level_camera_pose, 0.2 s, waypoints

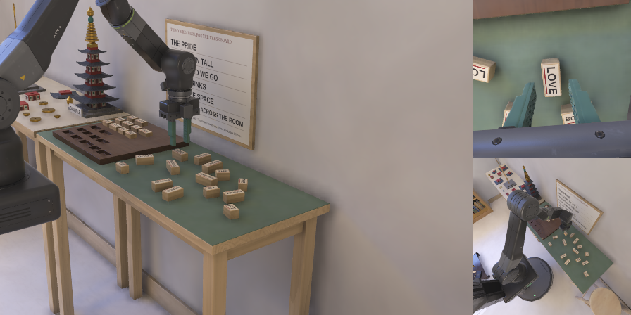R -151 525 1603, 0 100 0, 77 0 63, 38. Base. Camera 1324, 1 34 94, 100 -3 0
R462631651500600500577500563038 B500500500

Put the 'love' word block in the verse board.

R462636650501600499577500563038
